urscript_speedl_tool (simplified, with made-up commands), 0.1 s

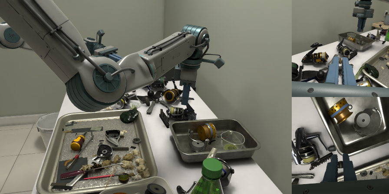R 131 350 712, -5 100 2, -19 1 -98, 9. L -110 311 1037, 80 17 -58, -59 0 -81, 6. Camera 490, 0 43 90, 100 0 0

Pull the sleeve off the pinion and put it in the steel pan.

right: speedl(in_tool([0.180, 0.132, 0.009, -0.03, 0.07, -0.29]), a=5)
right: rq_move(255)
left: speedl(in_tool([0.000, 0.000, 0.000, 0.00, 0.00, 0.00]), a=5)
left: rq_move(255)
